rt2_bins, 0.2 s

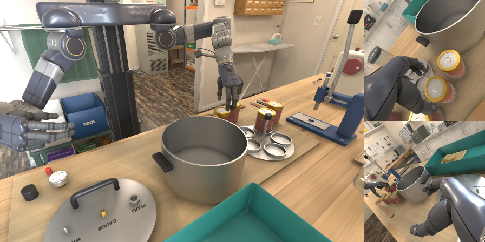R 455 -301 204, -25 91 -34, 96 27 0, 80, tips 15 -1 124, 24 94 125, 6 95 125, -10 40 66, -21 39 60. L 491 236 138, -1 1 -100, -94 33 1, 74, tips 15 -2 125, 24 -91 126, 6 -91 126, -10 -41 65, -22 -40 58. Base. Camera 966 -279 450, -72 48 -50, 55 83 0

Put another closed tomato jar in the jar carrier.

0 128 128 128 128 128 128 42 128 128 128 128 128 128 128 128 128 128 128 128 128 128 128 127 126 127 128 128 128 56 128 128 128 128 128 128 128 128 128 128 129 129 129 128 129 128 128 128
